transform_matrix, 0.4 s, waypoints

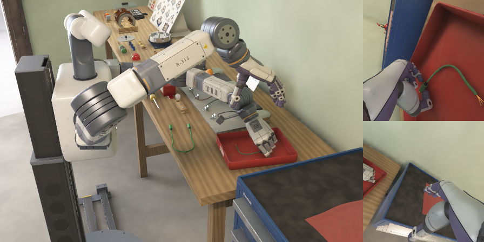R 503 -396 357, 0 0 -100, 100 0 0, 96, tips 15 -12 123, 21 106 124, 4 106 125, -13 107 122, -28 104 102. L 664 -136 -5, 47 0 -88, -1 100 0, 12, tips 18 -28 106, 18 -66 108, 7 -44 72, -10 -41 63, -22 -40 57. Base. Camera 167 -1274 839, 14 85 -50, 99 -17 -2
right matrix: 0.000 1.000 0.000 0.503 1.000 0.000 0.000 -0.396 0.000 0.000 -1.000 0.357; gripper: 0.096; thumb: 0.015 -0.012 0.123; index: 0.021 0.106 0.124; middle: 0.004 0.106 0.125; ring: -0.013 0.107 0.122; little: -0.028 0.104 0.102
left matrix: -0.884 -0.009 0.468 0.664 -0.007 1.000 0.005 -0.136 -0.468 0.001 -0.884 -0.005; gripper: 0.012; thumb: 0.018 -0.028 0.106; index: 0.018 -0.066 0.108; middle: 0.007 -0.044 0.072; ring: -0.010 -0.041 0.063; little: -0.022 -0.040 0.057
base: 0.000 0.000 0.000

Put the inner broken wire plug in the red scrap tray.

left matrix: -0.882 -0.009 0.471 0.663 -0.005 1.000 0.010 -0.127 -0.471 0.007 -0.882 0.044; gripper: 0.011; thumb: 0.018 -0.029 0.106; index: 0.018 -0.065 0.108; middle: 0.007 -0.043 0.074; ring: -0.010 -0.040 0.066; little: -0.021 -0.040 0.059
